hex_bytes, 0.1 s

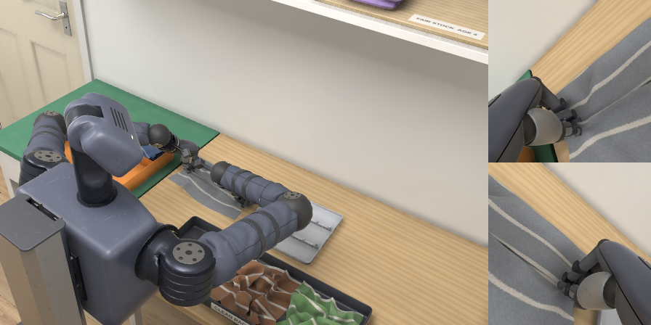R 39 1168 1272, 3 100 4, 57 -5 82, 0, tips 13 48 123, 22 49 125, 3 46 124, -13 47 121, -28 49 109. L -128 1165 1414, 4 100 4, -66 5 -75, 0, tips 16 -40 126, 22 -53 126, 8 -51 127, -12 -47 121, -28 -49 109. Camera 1183, 3 62 78, 100 -5 0

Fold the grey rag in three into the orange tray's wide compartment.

8008057DA800800800FFF8008008008008008008008008008008008008008008008007FD7DA800800800FFF800800800800800800800800800800800800800800800
